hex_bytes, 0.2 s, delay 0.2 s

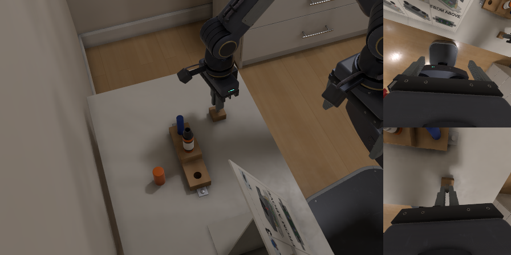R 37 897 711, 0 100 0, -49 0 87, 9. L 255 634 446, 0 100 0, -49 0 87, 110. Camera 951, -3 82 58, 100 3 0

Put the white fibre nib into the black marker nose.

8DC77A6A5800800800F1C7FB7FF7FE800800800000
